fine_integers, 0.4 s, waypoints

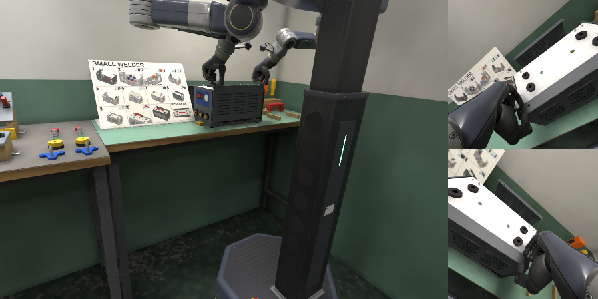R 372 -131 1003, 2 0 -100, 100 4 2, 8, tips 18 30 107, 18 62 108, 6 43 69, -10 41 62, -21 39 56. L 360 127 1003, 2 1 -100, -100 -4 -2, 8, tips 18 -30 107, 18 -63 108, 6 -43 70, -10 -41 62, -22 -40 56. Base. Camera -550 689 1104, 78 -53 -34, -55 -83 5
37175,-13051,100316,21668,22584,166,794,1802,2998,10680,1767,6250,10849,620,4335,6944,-1005,4109,6200,-2115,3935,5616,36038,12699,100325,-22558,21587,-198,831,1786,-2993,10690,1781,-6309,10811,635,-4340,6959,-972,-4119,6181,-2165,-3966,5591,0,0,0

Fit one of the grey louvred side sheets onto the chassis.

37011,-13592,100258,21680,22563,155,397,1803,3200,10478,1882,5805,10673,620,4330,6871,-1014,4117,6202,-2069,3932,5619,36021,12260,100311,-22515,21640,-182,0,1780,-3380,10416,1815,-5971,10693,636,-4344,6919,-983,-4112,6132,-2143,-3994,5548,0,-4,0
